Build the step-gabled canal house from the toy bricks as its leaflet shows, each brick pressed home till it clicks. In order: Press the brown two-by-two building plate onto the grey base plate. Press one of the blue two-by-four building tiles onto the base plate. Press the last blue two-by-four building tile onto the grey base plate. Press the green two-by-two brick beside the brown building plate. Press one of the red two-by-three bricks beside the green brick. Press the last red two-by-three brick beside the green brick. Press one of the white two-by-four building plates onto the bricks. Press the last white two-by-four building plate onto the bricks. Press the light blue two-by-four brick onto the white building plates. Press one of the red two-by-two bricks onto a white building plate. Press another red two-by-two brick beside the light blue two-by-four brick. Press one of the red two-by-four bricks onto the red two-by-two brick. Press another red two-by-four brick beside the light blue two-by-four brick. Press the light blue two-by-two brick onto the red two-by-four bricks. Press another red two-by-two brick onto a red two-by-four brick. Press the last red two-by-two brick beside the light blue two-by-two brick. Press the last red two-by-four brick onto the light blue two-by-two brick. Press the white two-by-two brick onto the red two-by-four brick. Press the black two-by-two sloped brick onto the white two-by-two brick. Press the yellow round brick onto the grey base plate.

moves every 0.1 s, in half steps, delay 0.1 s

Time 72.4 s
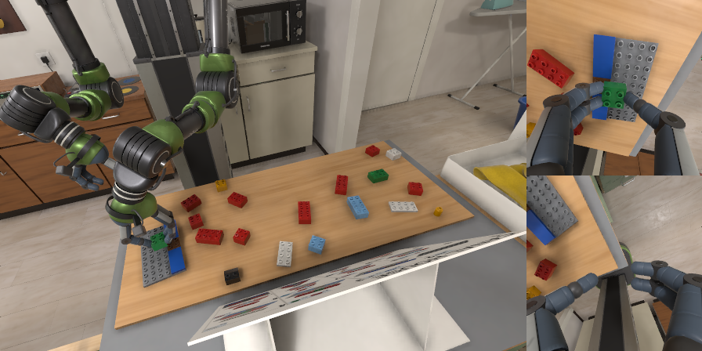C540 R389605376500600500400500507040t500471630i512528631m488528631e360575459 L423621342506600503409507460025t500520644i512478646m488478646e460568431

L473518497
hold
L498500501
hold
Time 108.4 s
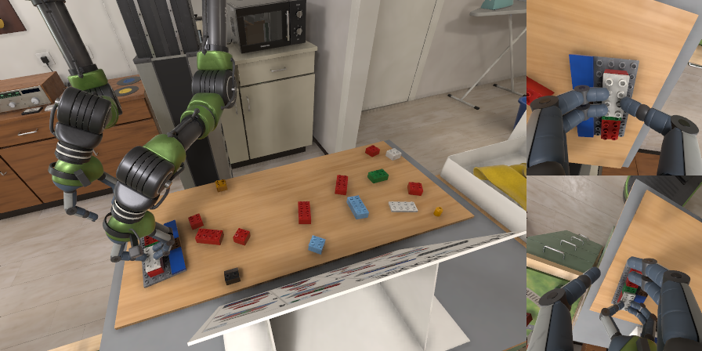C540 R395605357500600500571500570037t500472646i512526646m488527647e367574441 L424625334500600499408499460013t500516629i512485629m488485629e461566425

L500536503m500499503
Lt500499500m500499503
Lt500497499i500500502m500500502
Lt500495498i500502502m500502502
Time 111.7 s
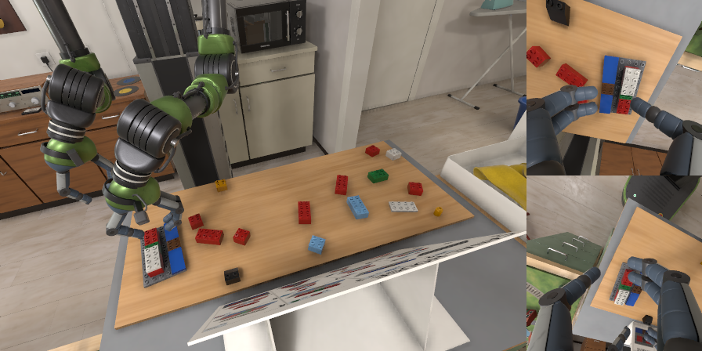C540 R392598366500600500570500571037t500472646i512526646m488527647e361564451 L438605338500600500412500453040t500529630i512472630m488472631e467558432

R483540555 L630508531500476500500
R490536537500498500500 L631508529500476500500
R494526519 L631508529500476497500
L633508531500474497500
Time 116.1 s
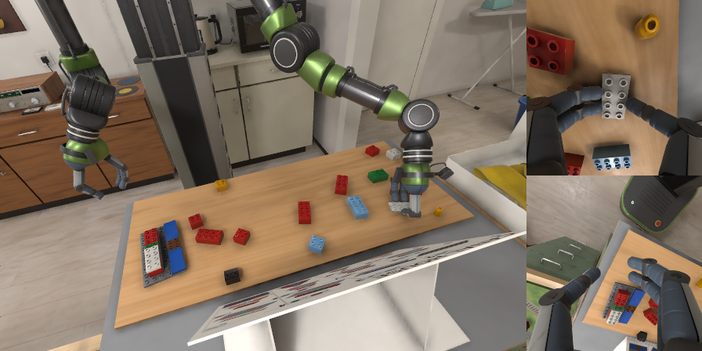C540 R390605375500600500570500572037t500472646i512526646m488527647e356564459 L580633367500600500490500401027t500522630i512478630m488479631e516546432

Lt500498498i500501499m500501499
Lt500497498i500502499m500502499
hold
Lt500496499i500503499m500503499
hold
Lt500497499
L498498501
L498496501
L498494501
L498492501
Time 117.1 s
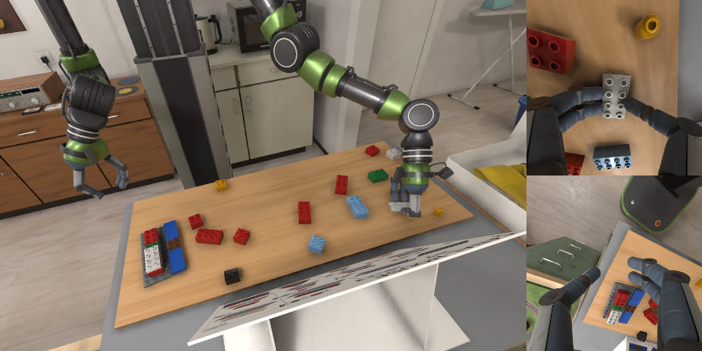C540 R390605375500600500570500572037t500472646i512526646m488527647e356564459 L580633367500600500490500401024t500520629i512480630m488480630e516546432

hold
Lt500497499m500503499
Li500502499
Lt500497499m500503499
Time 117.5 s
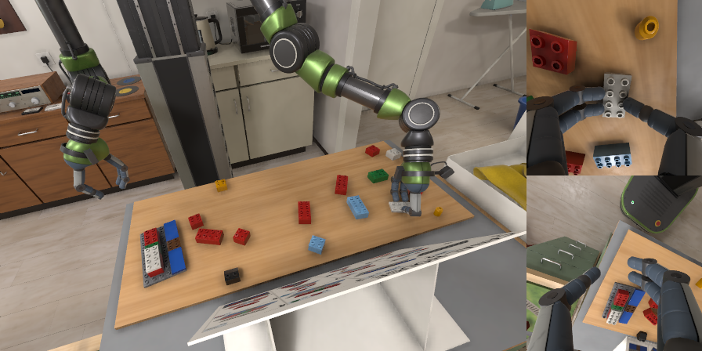C540 R390605375500600500570500572037t500472646i512526646m488527647e356564459 L580633367500600500490500401021t500519628i512481630m488481630e516546432

Lt500496499i500503499m500504499
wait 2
Lt500495498i500504499
L497496502
hold
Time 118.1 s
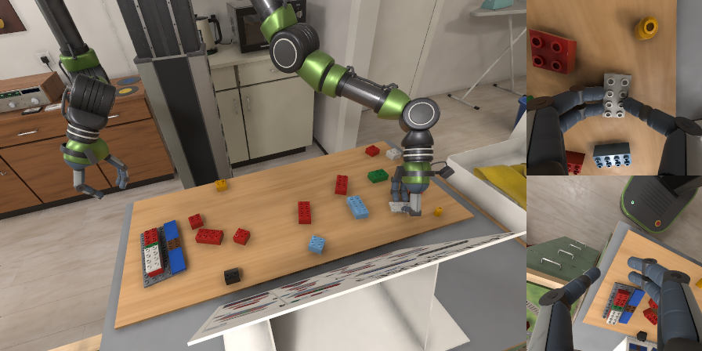C540 R390605375500600500570500572037t500472646i512526646m488527647e355564459 L580632367500600500490500401021t500519629i512481630m488481631e516546432

hold
hold
L498494501
L496488501
L488476501
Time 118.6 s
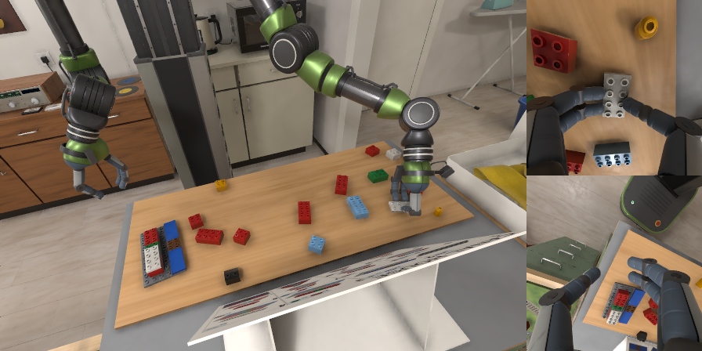C540 R390605375500600500570500572037t500472646i512526646m488527647e355564459 L580632367500600500490500401021t500519629i512481630m488481631e515546432

L474464499500502500500
L449458495500506500500
L421456494500510500500
L394460492498512501500
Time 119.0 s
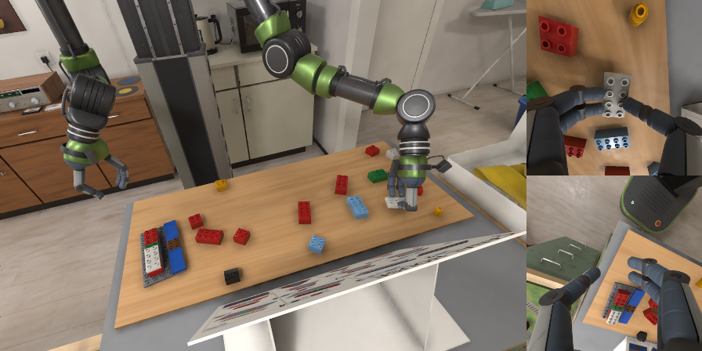C540 R390605375500600500570500572037t500472646i512526646m488527647e355564459 L574626367500600500488500401021t500519629i512481630m488481631e511550435

L378466491498516501500
L370472489500518503500
L367476489501520502500
L366480487501520502500
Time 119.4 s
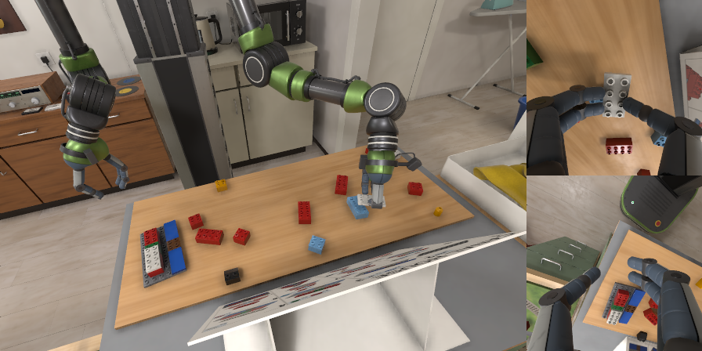C540 R390605375500600500570500572037t500472646i512526646m488527647e356564459 L550620364500600500477500403021t500519629i512481630m488481631e493559442

L366482487500522500500
L367486489498522501500
L367486489500524503500
L367488489500526503500
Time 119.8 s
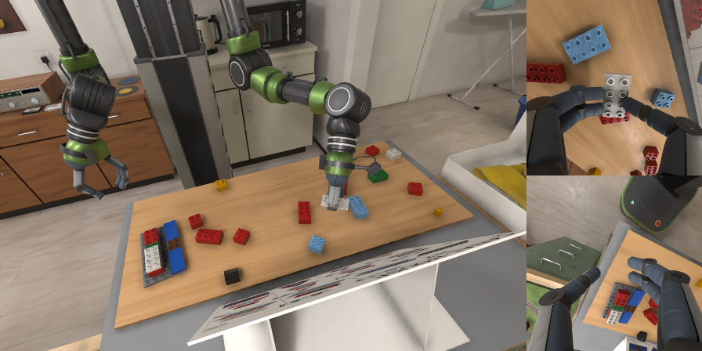C540 R390605375500600500570500572037t500472646i512526646m488527647e356564459 L530618362500600500466500406021t500519629i512481630m488481631e485561447

L366488487500526503500
L366490487500528503500
L366492487498528501500
L367494489498530501500
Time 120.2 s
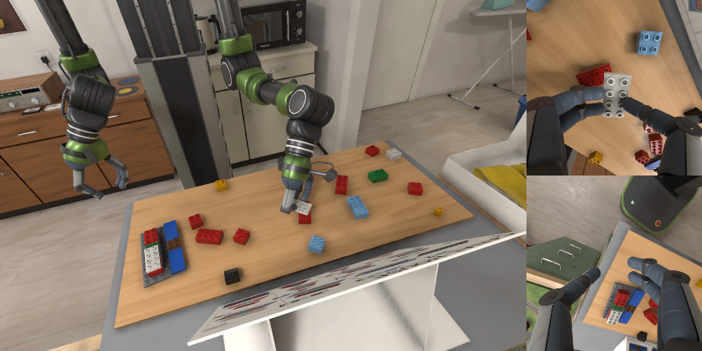C540 R390605375500600500570500572037t500472646i512526646m488527647e356564459 L504616359499600500449499414021t500519629i512481630m488481631e476563452

L367494489498530501500
L367496489500530503500
L366496487500530503500
L366496487500530503500
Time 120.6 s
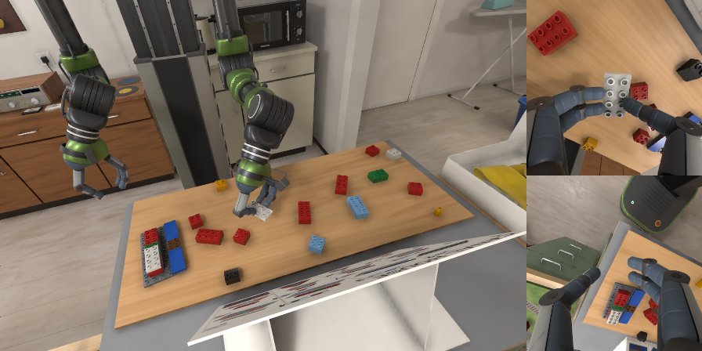C540 R390605375500600500570500572037t500472646i512526646m488527647e356564459 L483615357499600500436499423021t500519629i512481630m488481631e473564454

L366498487497530502500
L367500489497530502500
L367500489498528501500
L369502488500528503500
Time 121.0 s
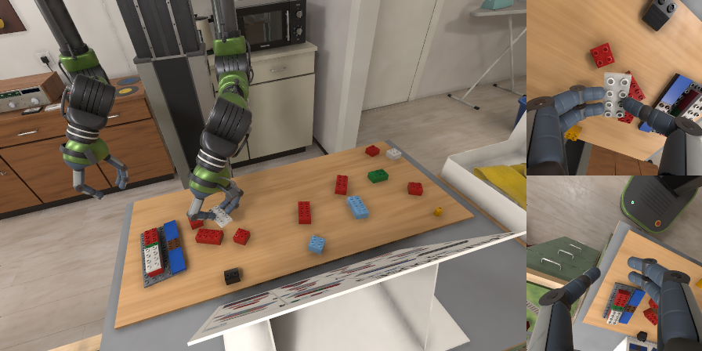C540 R390605375500600500570500572037t500472646i512526646m488527647e356564459 L457615354498600499421498438021t500519629i512481630m488481631e471563452

L367504489500528503500
L367506489500526503500
L369508488498524501500
L379512488497522502500
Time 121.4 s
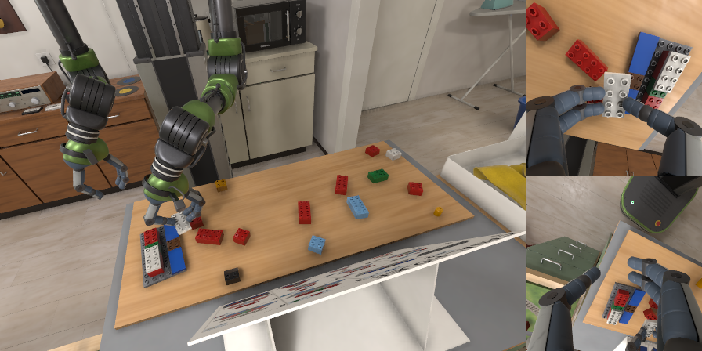C540 R389605375500600500570500572037t500472646i512526646m488527647e356564459 L434617352498600499413498451021t500519629i512481630m488481631e467562445

L394518492498520501500
L424522495500514503500
L452524499500508503500
L477518500
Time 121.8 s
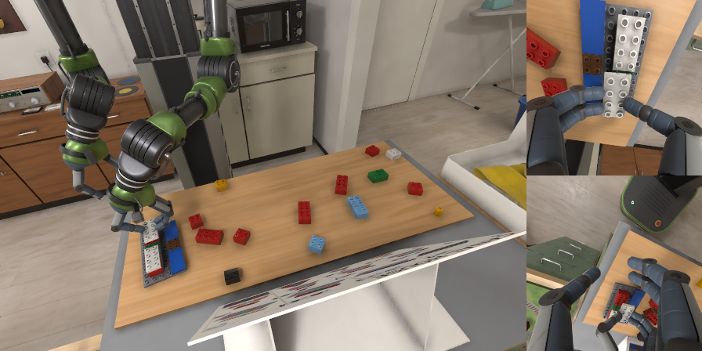C540 R389605375500600500570500572037t500472646i512526646m488527647e356564459 L419620350497600499408497460021t500519629i512481630m488481631e463561441

hold
hold
hold
hold
hold
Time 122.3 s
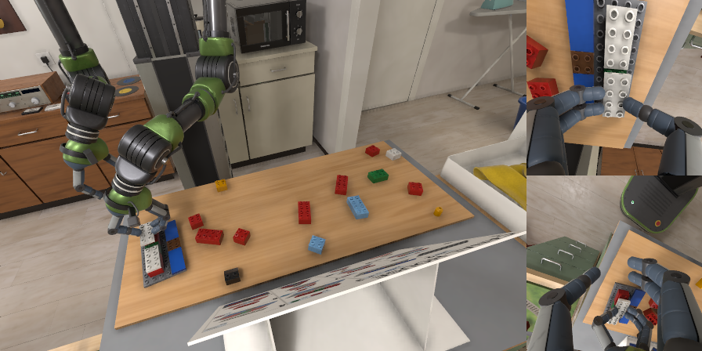C540 R389605375500600500570500572037t500472646i512526646m488527647e356564459 L417622350496600499408496460021t500519629i512481630m488481631e462560439

L502498503
L504500502
hold
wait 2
L500514503
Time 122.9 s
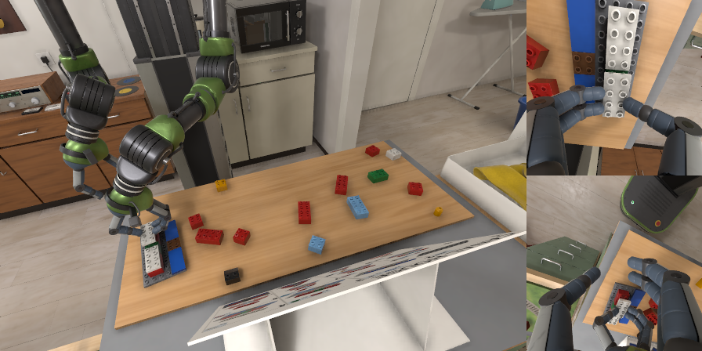C540 R389605375500600500570500572037t500472646i512526646m488527647e356564459 L418622350496600499408496460021t500519629i512481630m488481631e462560440

L500528503
L498524501
L499510498498500501500
L503500500
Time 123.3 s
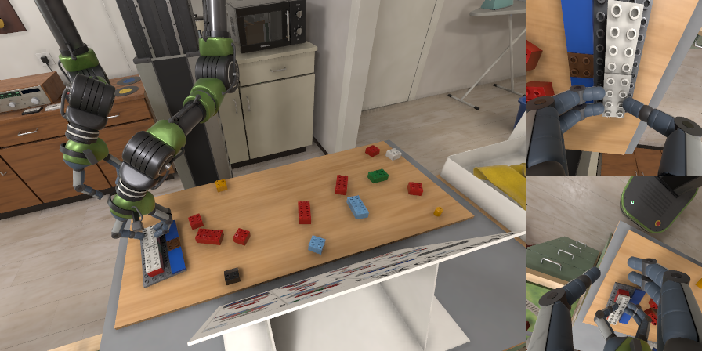C540 R389605375500600500570500572037t500472646i512526646m488527647e356564459 L418625350496600499408496460021t500519629i512481630m488481631e462560439

L505500504
L504500505
L499500506
L498502504
L500504503t500496498i500503499
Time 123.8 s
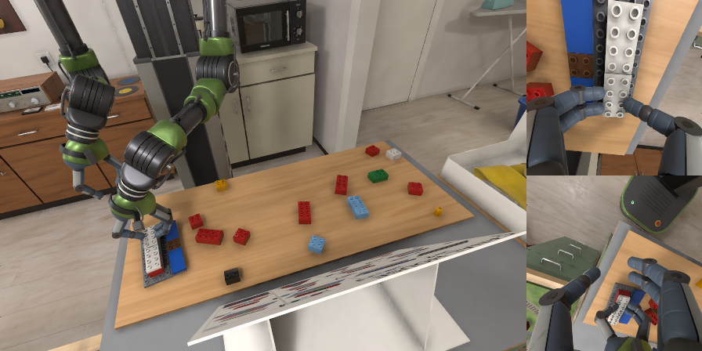C540 R389605375500600500570500572037t500472646i512526646m488527647e356564459 L418625350496600498408496460021t500519629i512481630m488481631e462560440

L500502503t500499500i500501500m500501500
L500500503t500501500i500499500m500499500
Lt500502500i500498500m500498500
L498498501t500504500i500496500m500496500
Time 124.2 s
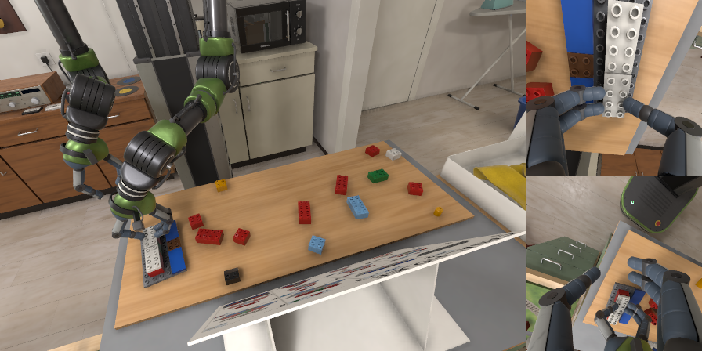C540 R389605375500600500570500572037t500472646i512526646m488527647e356564459 L418625350496600498408496460022t500520629i512480630m488480631e462560440

L499488498501500494500t500505500i500495500m500495500
L499478496504500492500t500497501i500504500m500505500
L499480496502500493500t500496501i500505500m500505500
Li500505500
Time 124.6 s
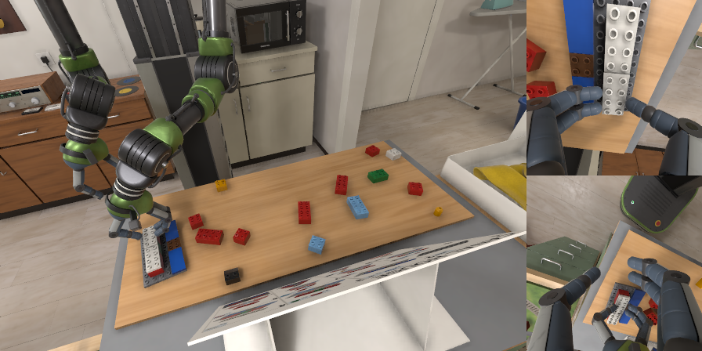C540 R389605375500600500570500572037t500472646i512526646m488527647e356564459 L418623349499600500408499460023t500520629i512480631m488481631e461560438

Lt500496500i500505500m500504500
L501496502t500498499i500501500m500502500
Lt500498500i500503500m500502500
Lt500498499i500501499m500501499
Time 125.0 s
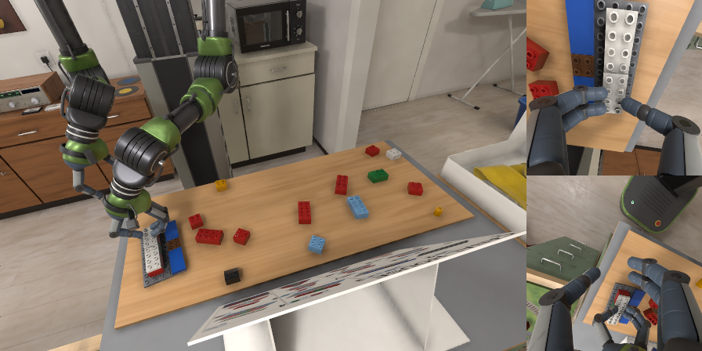C540 R389605375500600500570500572037t500472646i512526646m488527647e356564459 L418623349500600500408500460015t500516629i512484630m488484631e461560438

Lt500500501i500500501m500501500
Li500501500
hold
L501500502i500501500
L500506503t500499500
L500514503
L500522503
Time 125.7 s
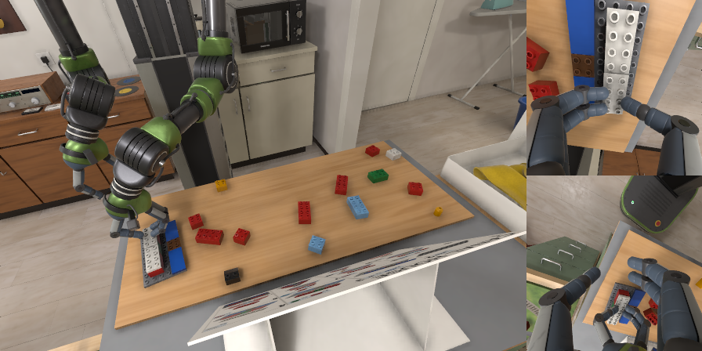C540 R389605375500600500570500572037t500472646i512526646m488527647e356564459 L418624349500600500408500460014t500516630i512485631m488485631e461560438

L500526500
L501532502
L501538502
L500536503m500499502
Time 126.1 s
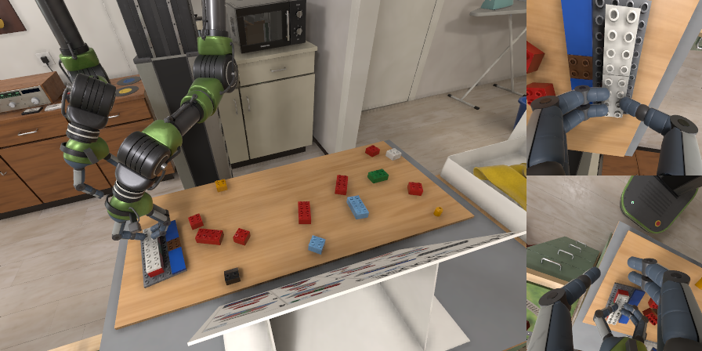C540 R390605376500600500570500572037t500472646i512526646m488527647e356564459 L418625349500600499408499460012t500515629i512486628m488486628e461559437

Lt500501501i500498504
Lm500499504
Lt500499500i500498503m500498503
Lt500497499i500500502m500500502
L502528503
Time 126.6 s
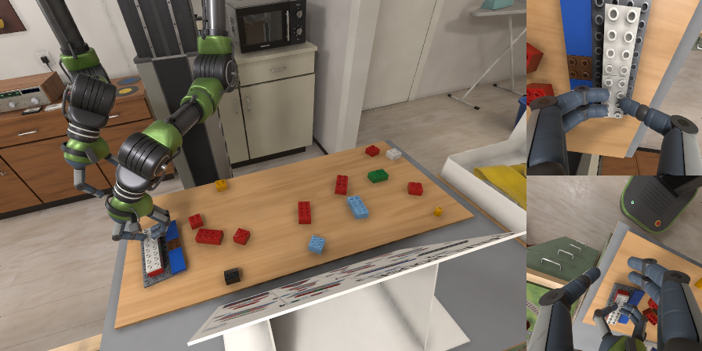C540 R390605376500600500570500572037t500472646i512526646m488527647e356564459 L418626349500600499408499460012t500514628i512486627m488485627e461559437

L502510503t500502500i500497503m500497503
L502490503t500510502i500491504m500491504
L501470504t500515502i500487504m500487504
L501452504i500486504m500487504
